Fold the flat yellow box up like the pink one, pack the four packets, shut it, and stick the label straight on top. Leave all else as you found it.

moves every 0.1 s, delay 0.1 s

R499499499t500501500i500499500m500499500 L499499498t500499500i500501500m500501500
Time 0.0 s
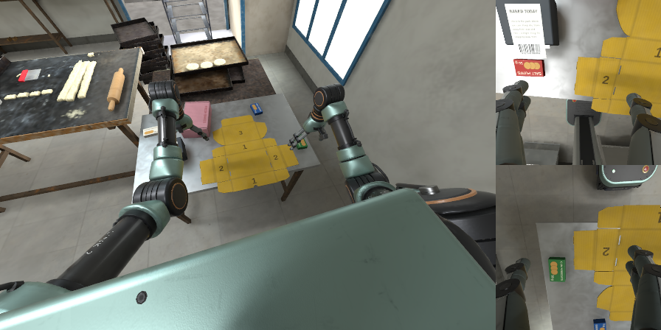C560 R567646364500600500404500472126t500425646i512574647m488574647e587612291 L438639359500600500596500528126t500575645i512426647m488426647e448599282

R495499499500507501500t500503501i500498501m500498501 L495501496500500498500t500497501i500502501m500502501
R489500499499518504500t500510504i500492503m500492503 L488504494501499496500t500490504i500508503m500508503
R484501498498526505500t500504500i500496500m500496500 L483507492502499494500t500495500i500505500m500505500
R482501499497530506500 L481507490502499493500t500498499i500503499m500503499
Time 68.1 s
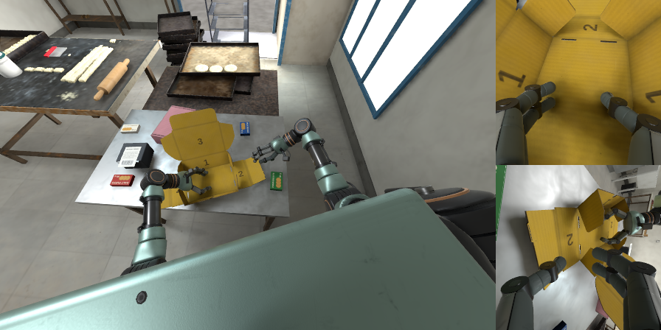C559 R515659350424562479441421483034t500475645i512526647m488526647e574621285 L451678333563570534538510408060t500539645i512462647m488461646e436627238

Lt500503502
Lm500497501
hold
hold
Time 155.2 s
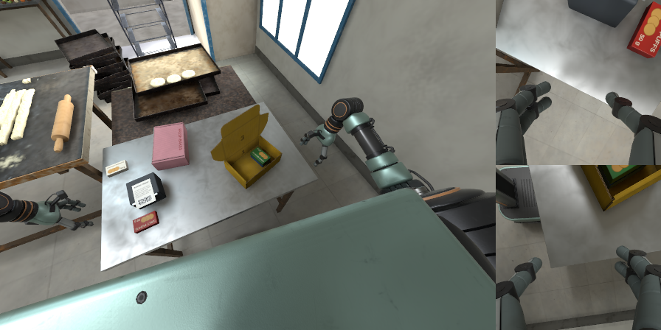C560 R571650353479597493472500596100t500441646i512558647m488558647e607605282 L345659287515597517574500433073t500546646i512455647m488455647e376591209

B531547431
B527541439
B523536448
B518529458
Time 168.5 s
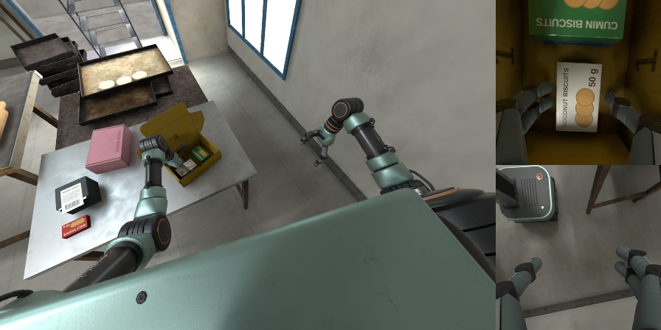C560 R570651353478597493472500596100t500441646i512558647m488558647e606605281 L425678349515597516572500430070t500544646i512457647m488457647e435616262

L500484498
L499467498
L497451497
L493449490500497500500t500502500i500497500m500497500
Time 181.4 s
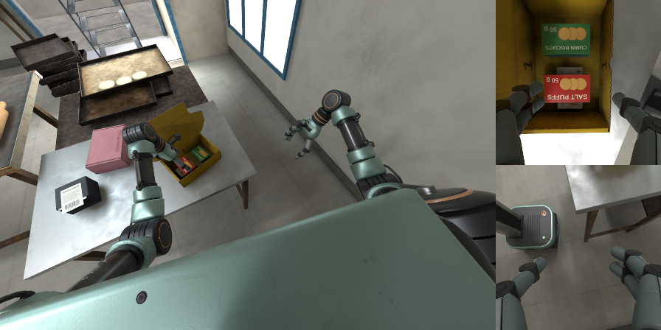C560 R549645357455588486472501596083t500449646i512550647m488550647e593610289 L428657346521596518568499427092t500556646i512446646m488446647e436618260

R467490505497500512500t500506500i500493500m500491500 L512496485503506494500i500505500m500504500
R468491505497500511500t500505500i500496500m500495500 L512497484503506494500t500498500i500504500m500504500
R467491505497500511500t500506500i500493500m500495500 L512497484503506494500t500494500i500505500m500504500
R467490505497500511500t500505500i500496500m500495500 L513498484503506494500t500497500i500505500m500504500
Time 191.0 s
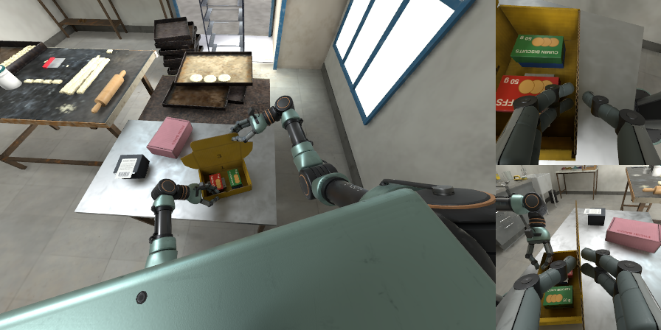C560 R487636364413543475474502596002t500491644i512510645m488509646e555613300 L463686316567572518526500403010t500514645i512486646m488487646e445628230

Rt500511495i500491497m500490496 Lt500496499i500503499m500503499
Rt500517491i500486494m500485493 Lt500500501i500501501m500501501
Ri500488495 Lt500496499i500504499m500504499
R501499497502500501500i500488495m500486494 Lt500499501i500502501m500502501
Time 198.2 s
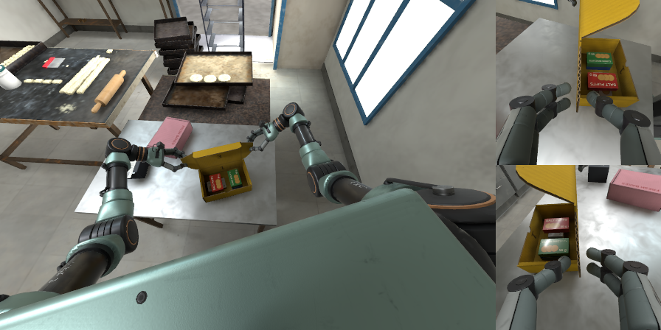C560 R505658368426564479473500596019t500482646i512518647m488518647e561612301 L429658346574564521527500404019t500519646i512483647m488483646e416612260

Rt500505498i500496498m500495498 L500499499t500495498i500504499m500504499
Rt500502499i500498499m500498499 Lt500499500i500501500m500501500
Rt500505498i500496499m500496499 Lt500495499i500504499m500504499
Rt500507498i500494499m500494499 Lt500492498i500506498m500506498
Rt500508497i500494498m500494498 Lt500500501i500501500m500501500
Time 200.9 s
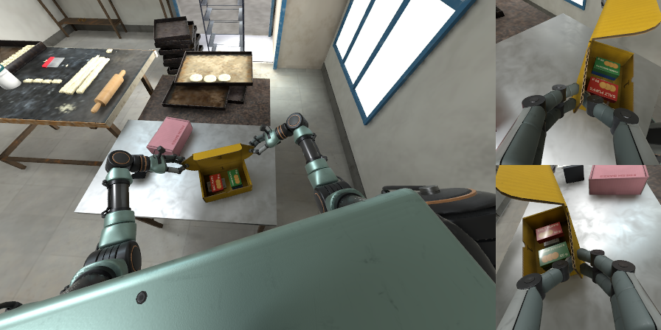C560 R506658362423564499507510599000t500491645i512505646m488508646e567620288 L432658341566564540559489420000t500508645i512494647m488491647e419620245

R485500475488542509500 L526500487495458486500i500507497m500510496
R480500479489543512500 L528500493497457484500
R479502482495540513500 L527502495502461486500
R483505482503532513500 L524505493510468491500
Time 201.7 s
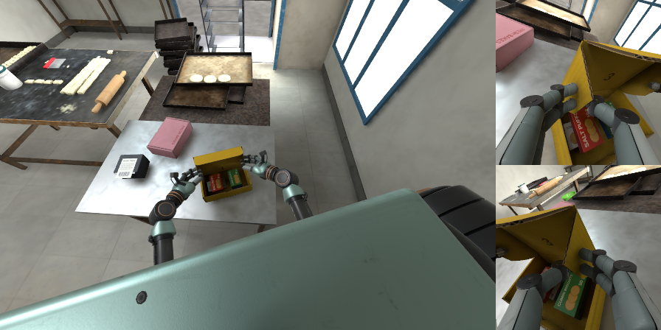C559 R497661350433542562574529561002t500489646i512508647m488508646e558628238 L445661335524541588595471487001t500510646i512492647m488491646e454627208

R501519485513501504500i500491496m500491496 L507519486513498504500
R501520487511501504500 L507519488511499503500
R501521488511501503500 L506520489511499502500
R501522489510501503500 L505522490510499503500
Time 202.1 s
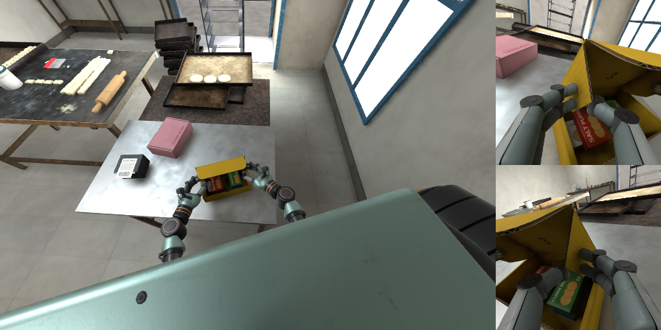C559 R499668343435522572576519563001t500490646i512508646m488508646e558626230 L448668328518522596597481486001t500510646i512492647m488491646e457626202

R501524490510501502500 L504524492510499504500
R501523492511501502500 L503523493510499504500
R501516496 L501516496507499502500
R500507499503500500500 L501507499503500501500
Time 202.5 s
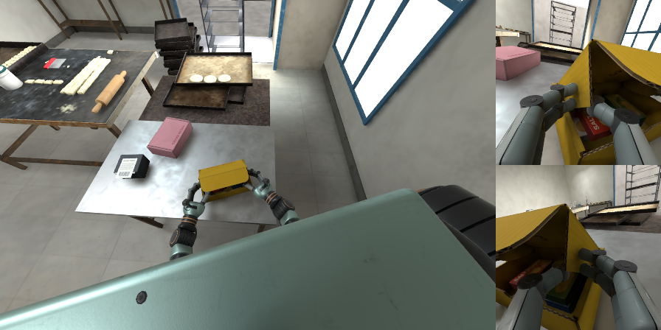C559 R500676339436509576577512563000t500490646i512507646m488508646e557626231 L449676324515509599598488487000t500509645i512492647m488491646e457626203

hold
hold
R499501499t500508496i500494498m500492497
R500501498t500503498i500498499m500497499
R504500493t500499500i500501500m500501500
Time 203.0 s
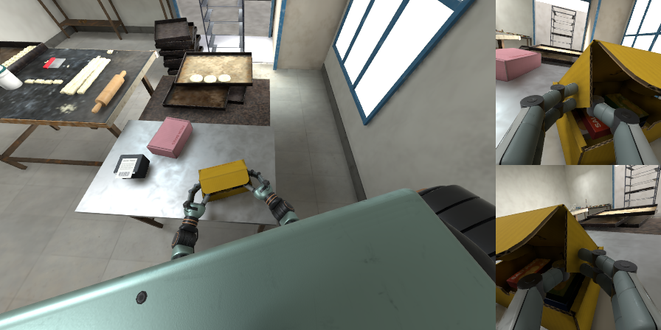C560 R501676339436508577577511563000t500490646i512507646m488508646e557626232 L449676324514507599598488487000t500509645i512492646m488491646e456626204

R510498487
R522491479500497499500t500499500i500502500m500501500 Lm500510497
R531481477499494497500i500500499m500499499
R533467488498489493500t500497499i500505500m500504499
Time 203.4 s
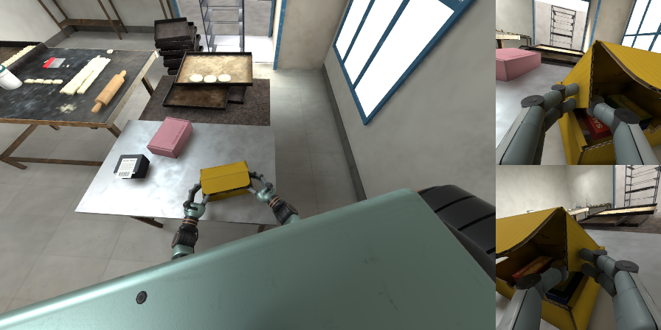C560 R505675334435509576576511564005t500487646i512509646m488511647e562625227 L449676324515507599598488486000t500509645i512494646m488491646e456626203

R530456503497484490500t500494497i500514501m500513500 Li500502499m500504498
R520456511497480488500t500506495i500509501m500509500 Lt500480492i500502499m500502499
R504464511497476485500t500496497i500514501m500514501 Lt500485494i500504498m500504498
R489473509496474483500t500499499i500504500m500504500 Lm500508497
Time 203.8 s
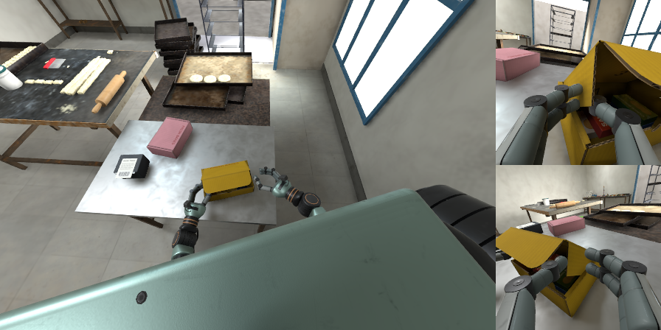C559 R515661333423520561563505578024t500477646i512518646m488519646e583620227 L449676324515507599598488486000t500512647i512498645m488495645e456626204

R479482506495472481500t500491501i500510500m500510500
R472489505494471480500t500487501i500513500m500513500
R466493504494470480500t500493500i500508500m500507500
R462498502494470480500t500489500i500512500m500511500
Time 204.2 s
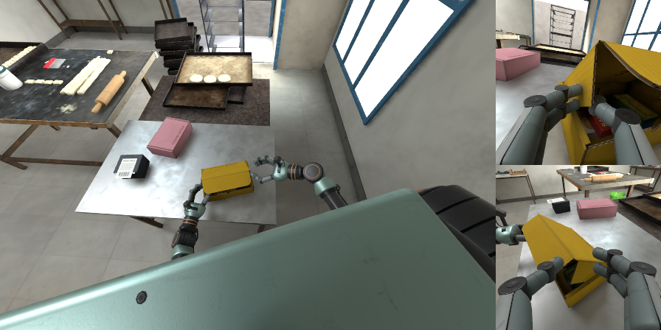C560 R509653334414541531534498594038t500472645i512527647m488527646e586623245 L449676324515508599598489486000t500512647i512498644m488496645e456626204

R458500500495470479500t500497500i500504500m500503500
R457502499495471480500t500490500i500510500m500510500
R458502498495472481500t500491500i500509500m500509500
R473501497496481488500i500507500
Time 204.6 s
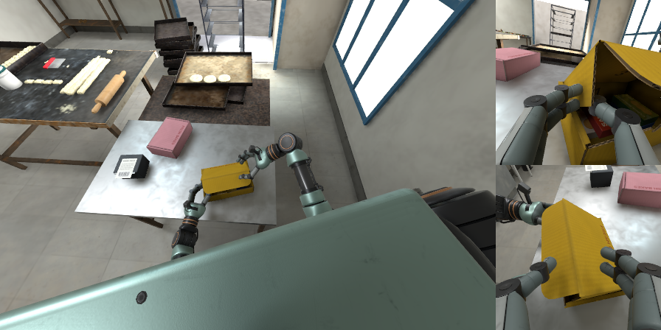C560 R494653335424565494493502600058t500462646i512537647m488537647e557628266 L449677324515508599598489486000t500512647i512498644m488496645e456626203

R490499497
R501500498t500499500
hold
R502500498t500504500i500496500m500496500
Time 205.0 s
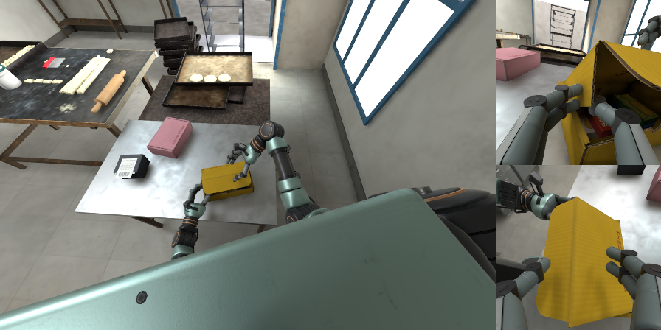C560 R486654334437574475472508596075t500453646i512545647m488546647e544625273 L449677324515508599598488486000t500512647i512498644m488496645e457626203

R503504496501502500500t500503500i500498500m500498500 Lt500488495i500506497m500508496
R506508493502503500500t500506500i500495500m500495500 Lt500491496i500504498m500506497
R508510491503504500500i500495500m500495500 L502500499500501500500t500497499i500501500m500502500
R508509491503504500500t500505500i500495500m500495500 L504500499500502500500t500501500i500499500m500499500
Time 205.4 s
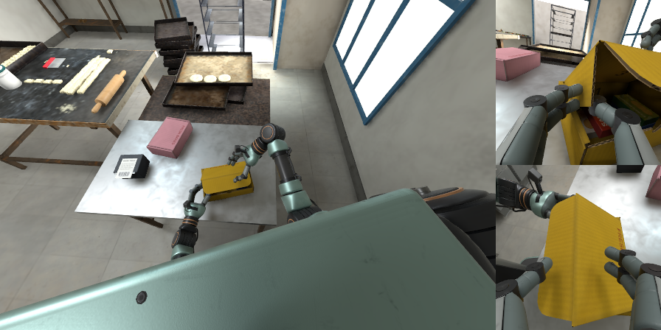C560 R487656332437574478475507596069t500457646i512543647m488543647e546626270 L449677324515508599598488486000t500512647i512498644m488496644e456626203

R505506494t500504500i500495500m500495500 L505500499500504500500t500502500i500497500m500498500
Rt500504500m500497500 L506500496500505500500t500500499i500500499m500499500
Rt500502500i500498500m500498500 L501498485500504500500t500501499i500499500m500499500
Rt500503500i500498500m500497500 L496497473499503501500t500504500i500496500m500496500
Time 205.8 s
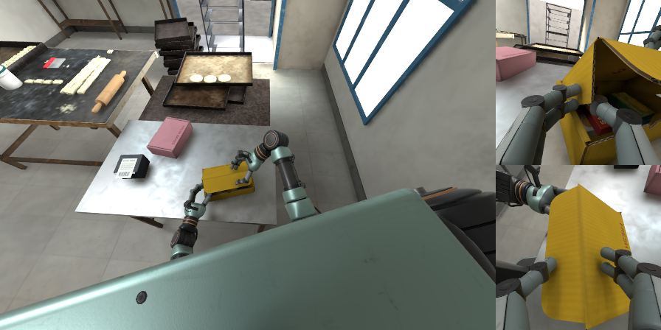C560 R489659331436575482478505597059t500462646i512537647m488538647e548628266 L450677324518508598598489483002t500514647i512496645m488494645e455626204

R500499498t500501500i500499500m500499500 L493495469495510505500t500511499i500484501m500486500
Rm500499500 L491495474490519509500t500502499i500492502m500494501
L491495489486525512500t500507499i500487502m500489502
Rm500497500 L492497501485527513500t500507499i500488501m500489501
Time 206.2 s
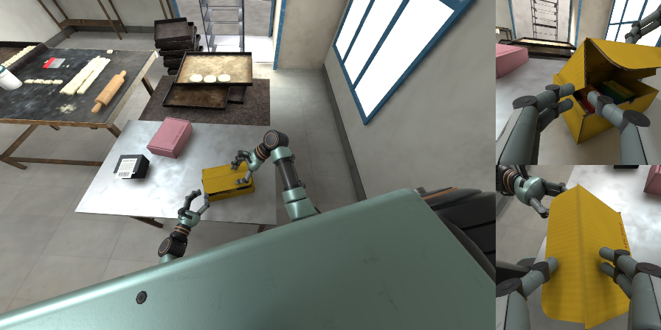C560 R489659331436575482478505597056t500463646i512536647m488538647e547628266 L449676313532516593595493469019t500522646i512486646m488485645e448625194

L493498511484528514500t500505499i500491500m500491500
Rt500499500 L493499517482531516500t500506500i500491500m500491500
Rm500497500 L491498524480533517500i500493500m500494500
L488498530480533518500t500505500i500494500m500494500
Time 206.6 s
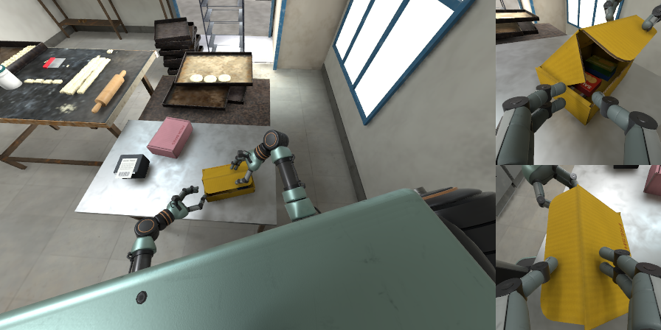C560 R489659331436575482478505597056t500463646i512536647m488537647e548627266 L447676316559544568575499434036t500528645i512475647m488474646e434627203

L489499532482530516500t500505500i500495500m500495500
L494501530485525513500
L500504522489518510500t500502500
L506508512494511506500
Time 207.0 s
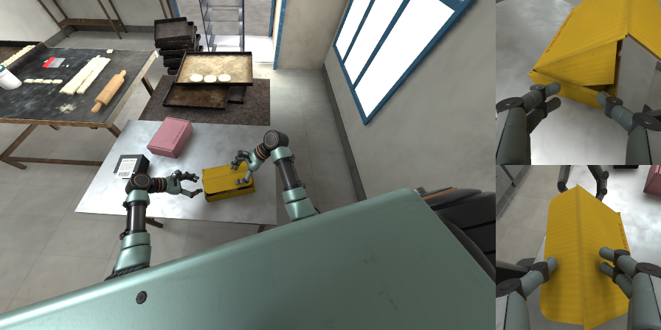C560 R489659330436575482478505597056t500462646i512536647m488536647e548627265 L442677327566570526543493410048t500534645i512468647m488468646e428626236

Rt500501500 L508511503
L506511499
L502508500
Rm500497499
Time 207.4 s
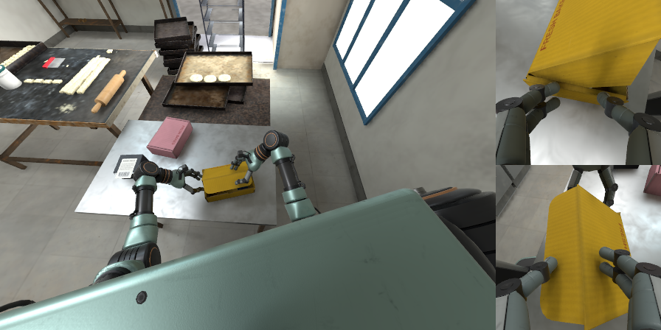C560 R489659330436575482478504597056t500463646i512536647m488537647e548628265 L444681330565574516535490407049t500534645i512467647m488467646e430624246

hold
L502503499i500499500
Lt500499500
R501501498503501501500t500501500i500499500m500498500
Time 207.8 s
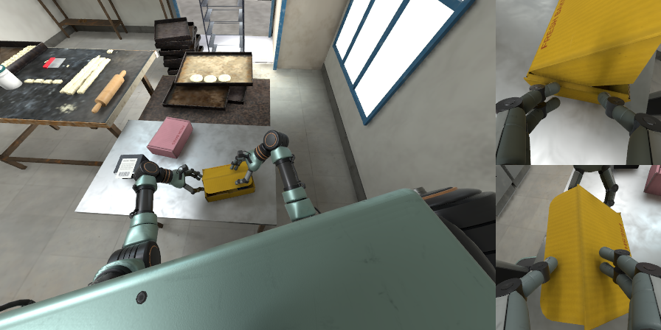C560 R489659330436575482478505597056t500463646i512536647m488537646e548628265 L444681331565574516535489407050t500535645i512468646m488467646e430623247

R501506496514501504500t500506499i500496499m500496500
R502511495525500506500i500495499 Lt500498500
R502512495530500507500 Lt500498501i500498501
R501513496532500507500t500505500i500496500m500495500 Lt500498501i500498501
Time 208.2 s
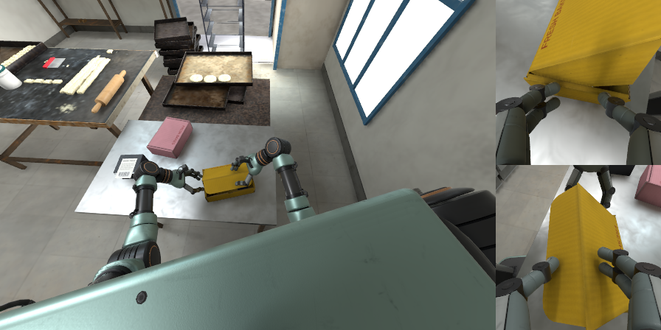C560 R489661330432574495479487597050t500466645i512533646m488535646e549629256 L444681331565574516535489407050t500535645i512468646m488467646e430623247

R501514497532500507500t500505500i500496500m500495500 Lt500498501
R501515497532500507500t500504500m500495500
R501516497529500507500t500504500i500496500m500495500
R502515497524500505500t500504500i500496500
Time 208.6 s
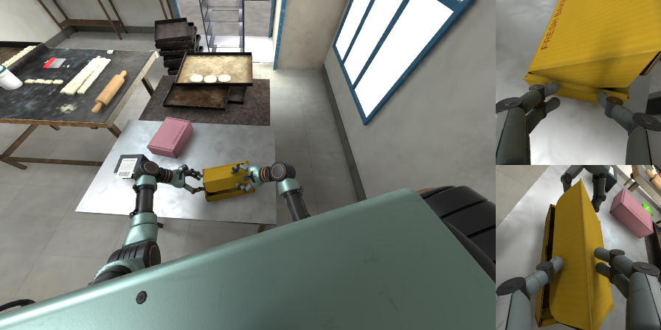C559 R489666329426562525482445581041t500471645i512528646m488531646e553628238 L444681331565574516535489407049t500534646i512467647m488467646e430623248

R502509499514501503500t500504500i500496500m500495500 Lt500499500
R501504501506501501500i500497500m500495499
Rt500504500i500496500m500494499
Rt500504499
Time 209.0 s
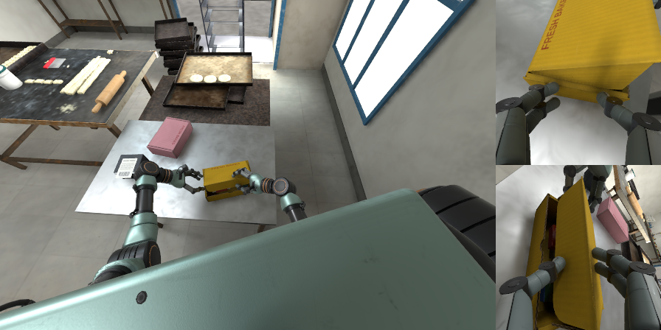C559 R489670329423551538485428568035t500474645i512525646m488528647e555626231 L444681331565574516535490407049t500534646i512467647m488467646e430623248

Li500499500
hold
R500498501497500499500t500503499i500498499m500496499
R501493503486499497500t500501500i500499500m500499500 Lt500500499
R502487505476499495500t500499500i500501500m500501500
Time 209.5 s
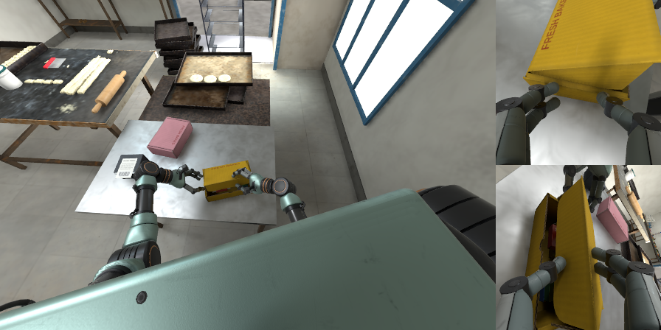C559 R489670329423552538485429568034t500474645i512524646m488528647e554626231 L444681331565574516535490407049t500534646i512467647m488467646e430623248

R503484507471500493500t500497500i500503500m500503500
R503485506473500493500t500497500i500505500m500503500
R503491504484500496500t500497500i500505500m500503500 Li500499500
R502496501
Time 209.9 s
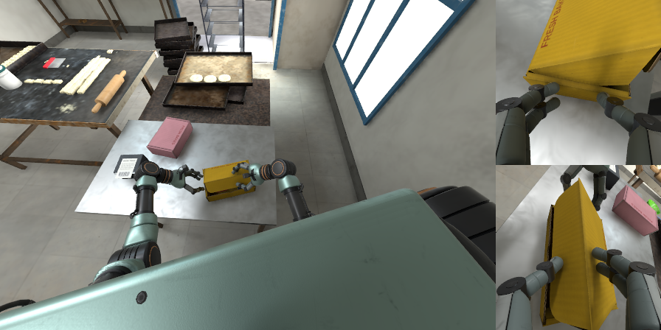C560 R490665330428568516480458588042t500470645i512527646m488532647e553629244 L444682331565574516535490407049t500533645i512467646m488467646e430623247

hold
Lt500501501i500499501
hold
hold
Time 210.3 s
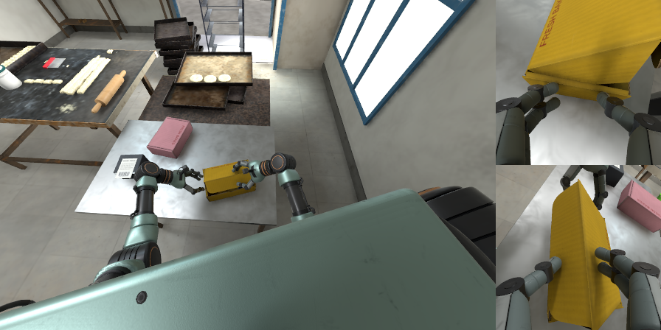C560 R490664330429569512479463590046t500469645i512530646m488534647e553629246 L444682331565574517535490407050t500534645i512466646m488467646e430624246

L501494499499498500500i500501501
L501488499499497500500
Rt500501500 L503489501i500501500
L505495501500499500500
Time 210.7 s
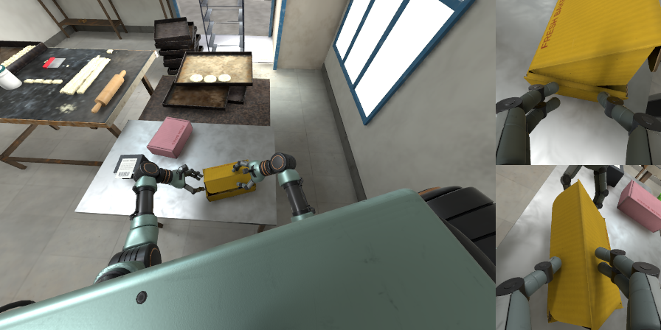C560 R490664330429569512479463590046t500468645i512530646m488534647e553629246 L444680330564575517537489408050t500535646i512466647m488467646e430624245

L507502501
L506506501
L504508500
L501507500
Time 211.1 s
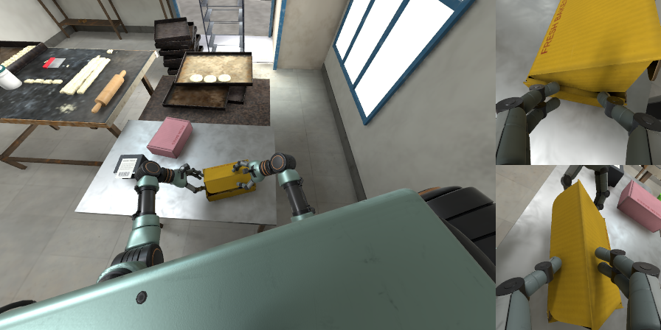C560 R490664330429569512479463590046t500469645i512530646m488534647e553629246 L446680331564575518538489408050t500535646i512467647m488467646e432624245

L501508499t500499500i500499500
Lt500498500
Rm500499500 Li500498500
Lt500497500
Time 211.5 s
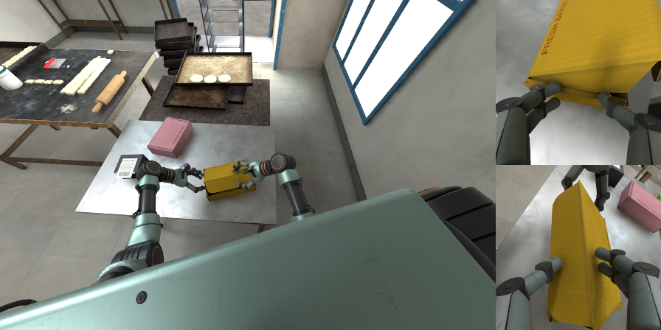C559 R490664331429569512479463590046t500469645i512530646m488534647e553629247 L446680332565574518538489408051t500536645i512468646m488467646e431624247

Rt500499500i500501500m500496500
R502500503502498500500
R503502505505497501500t500503500i500497500m500499499 Lt500496500i500497501
R502507504516498504500m500497499
R501512501527499507500t500507499i500496499m500497499
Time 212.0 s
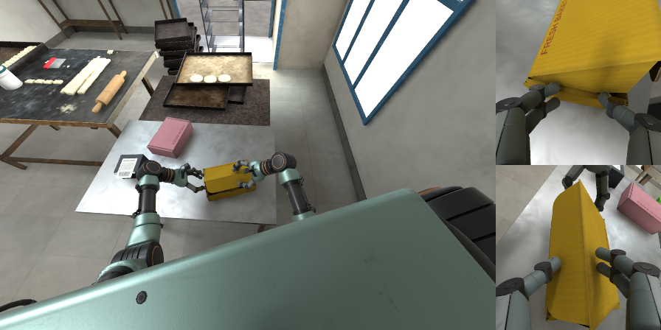C559 R491664331428568513477460589046t500468645i512530646m488532647e554629248 L446680332565574518538489408051t500536645i512468646m488467646e431624247

R501515497531500508500t500506499i500496500m500496500
R502516496528500507500i500496500m500496500 Lt500495500
R502512498517501504500t500503500i500495499m500494499
R501509499i500491498m500492499 Li500497501
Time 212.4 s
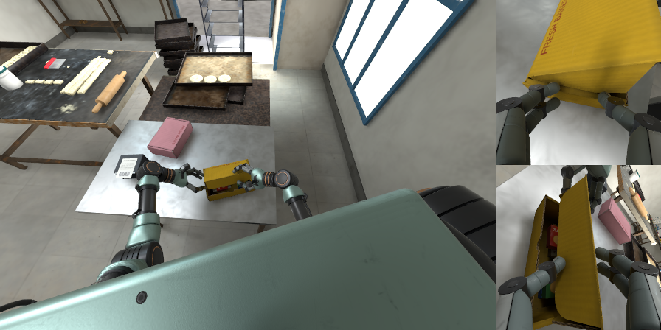C559 R491668332422551535483428567040t500474644i512530647m488532647e558627236 L446680332565574518538489408050t500535645i512467646m488467646e431624248

R500506499501500500500t500503499i500488497m500490498
Ri500487497
Rt500503499i500486497m500489498
R501504499497500499500t500504499i500485497m500488498 Lt500495500i500497502
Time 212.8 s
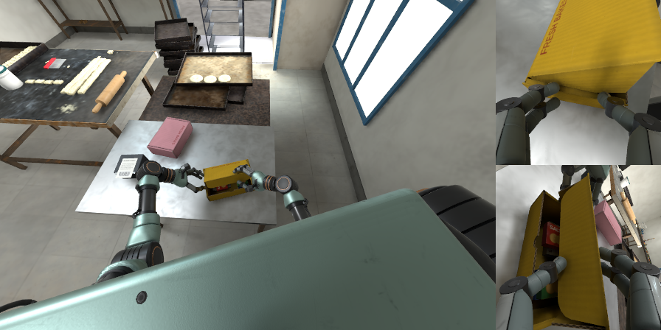C559 R491669332421547539485423562039t500475644i512532647m488533647e558627234 L446680332565574518538489408050t500535645i512467646m488467646e431624248

R500499500486499496500
R500493501474499493500i500489498m500491499
R501489502467500491500t500501500i500498500m500498500
R501488503467500490500t500498500i500505500m500503500 Li500497501
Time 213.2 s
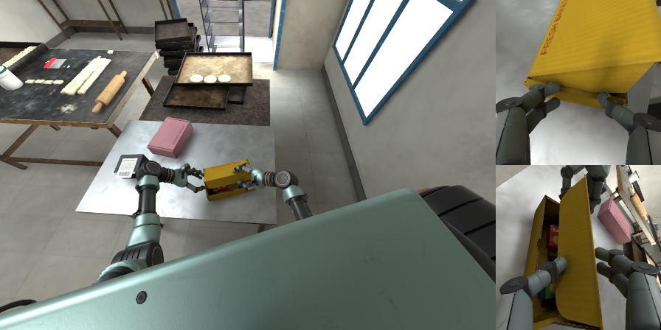C559 R491667332422553533482431570036t500476644i512528646m488531647e557628239 L446680332565574518538489408050t500535646i512467647m488467646e431624247

R501491503479500493500t500497500i500507501m500504500
Ri500505501
Lt500494499i500496501
R500500501499500500500
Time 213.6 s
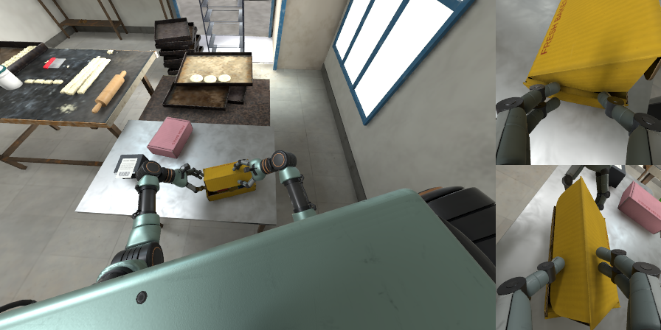C559 R491664332429569511477462590043t500473644i512531647m488535647e554629250 L446680332565574518538489408050t500535646i512468647m488467646e432624247

R500500501
hold
hold
R500502501504500502500t500497501i500498499m500496500
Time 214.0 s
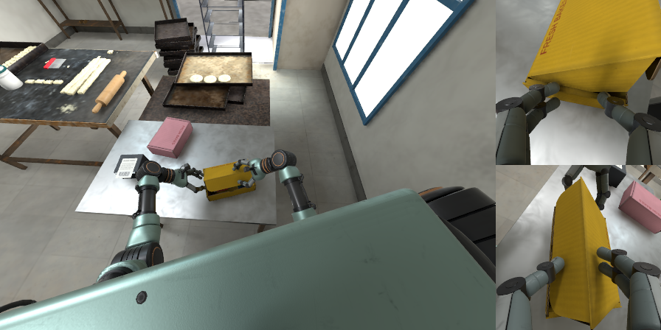C559 R491664332429570510477463590044t500472644i512532647m488535647e554629250 L446680332565574518538489408050t500535645i512467647m488467646e431624247

R500504501510500503500t500500501i500496499m500497500 Lt500494500
R499508500521500506500t500504500i500495499m500496499 Li500496501
R499512500530500508500
R500515499532500508500t500505499i500496499m500497499
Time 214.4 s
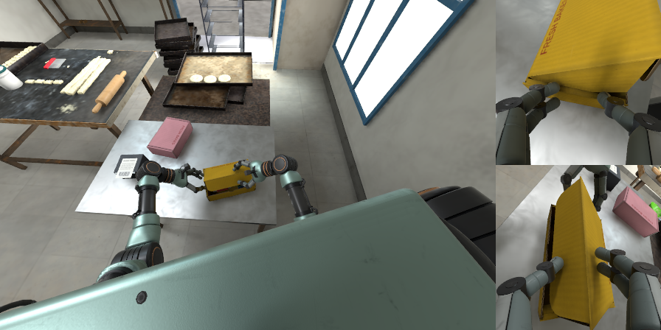C559 R491665332426564519478450584041t500472645i512529646m488532647e556629245 L446680332565574518538489408050t500535646i512467647m488467646e431624247

R501516498529500507500i500496500m500496500 Lt500494499
R501512499518501504500t500503500i500495499m500495500
Ri500491498m500494499
R500506500501500500500t500502500i500488498m500492499
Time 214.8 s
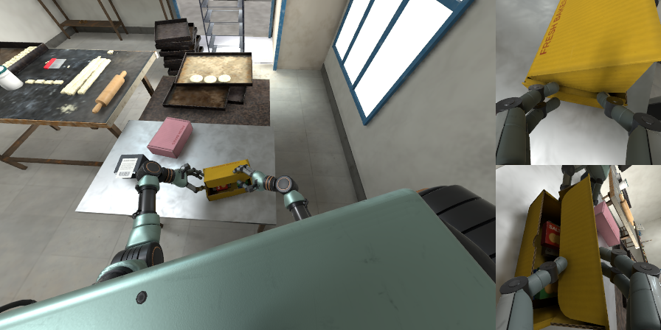C559 R491669332420545540485421559039t500477644i512532647m488533647e558627234 L446680332565574518538489408050t500534645i512466647m488467646e431624248

Rt500503500i500487498
Ri500486497m500491498
R500504500498500499500t500504499i500485497m500490498
R500500500490500497500t500504499i500484497m500489498
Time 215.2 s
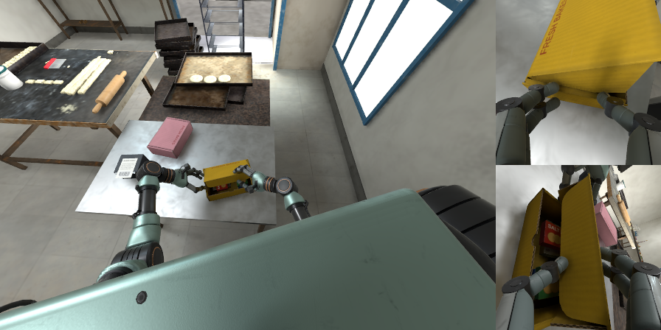C559 R491669332420544541486420558037t500478644i512532647m488533647e559627234 L446680332565574518538490408050t500534645i512466647m488467646e431624247

R500496501481500494500t500503499i500488498m500492499
R500494501475500493500t500501500i500497500m500498500
R500492501474500493500t500499500i500503500m500502500 Li500497500
R501491502473500493500t500498500i500506500m500503500 Lt500494500
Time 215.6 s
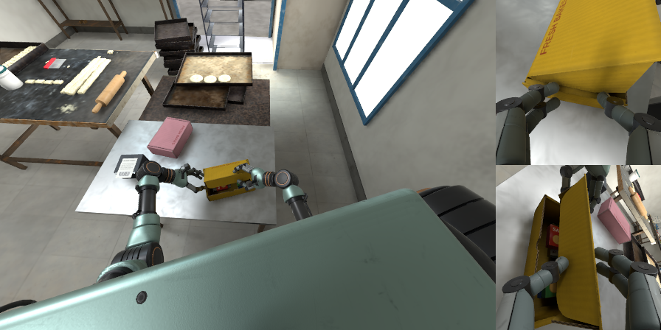C559 R491667332423556531481434573034t500478644i512528646m488531646e557628238 L446680332565574518538489408050t500534645i512467647m488467646e431624247

R500490504476500493500t500498500i500506500m500503500
R500494503484500495500t500499500i500503500m500502500 Lt500495500i500498501
Ri500499500
hold
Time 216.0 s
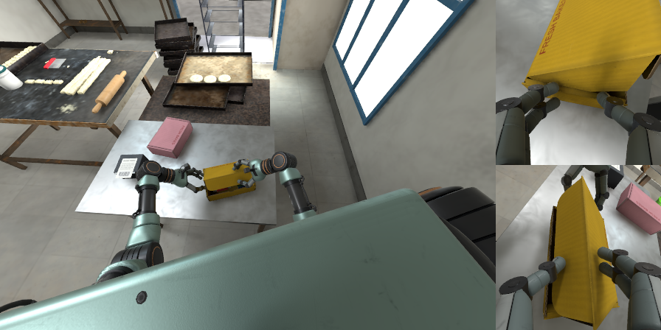C559 R491664332428569511477462589044t500474645i512534647m488536647e554629249 L446680332565574517537489408050t500534645i512467646m488467646e431624247

hold
hold
hold
R500503501507500502500i500499500m500499500
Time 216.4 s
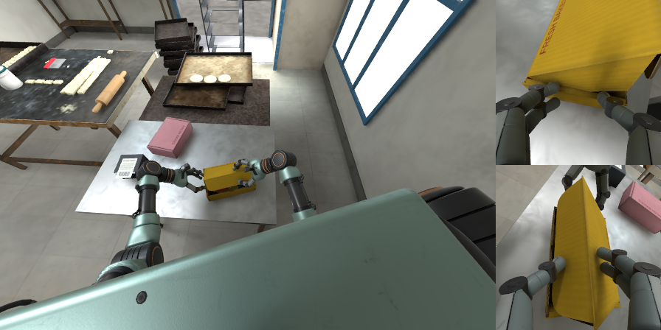C559 R491664332429569510477463590043t500474645i512532647m488537647e554629250 L446680332565574518537489408050t500534646i512467646m488467646e431624247

R500506500515500504500t500504499i500496499m500496499
R501510499520500505500m500495499
R501511499520500505500t500504500i500496500
R501508499514501504500i500497500m500496500 Li500498501
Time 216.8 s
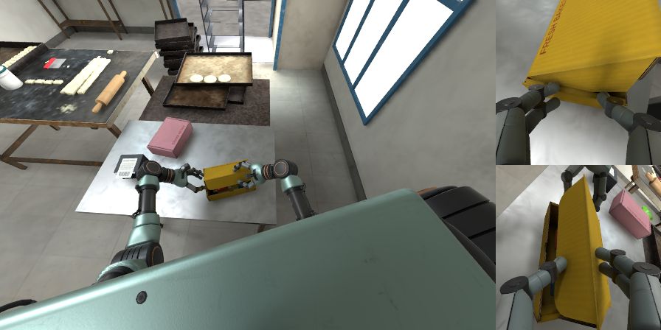C559 R491666332425562523479445581039t500476644i512530646m488535646e556629244 L446680332565574518538489408050t500534646i512467646m488467646e431624247

Rt500503500i500496500
R500502501501500500500t500503500i500495499m500496500
Ri500494499
Ri500495499m500496500
